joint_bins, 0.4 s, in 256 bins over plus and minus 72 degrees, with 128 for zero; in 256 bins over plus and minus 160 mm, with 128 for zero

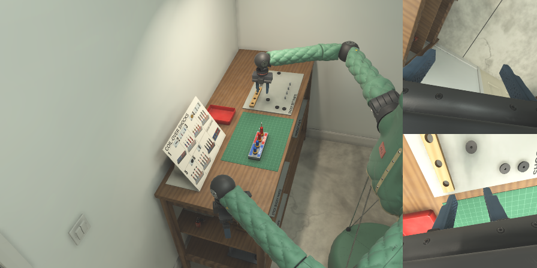R joints -28 87 34 105 89 -95 -57, 594 -703 124, 0 1 -100, -95 33 0, 45. L joints 91 46 -77 96 92 -103 50, 821 257 230, 0 0 -100, 0 100 0, 110. Torso joints 582. Base. Camera 755 1018 1395, 10 -73 -67, -99 -3 -12

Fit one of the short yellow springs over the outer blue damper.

126 123 134 112 122 124 109 105 128 128 128 128 128 128 128 255 129 128 128 128
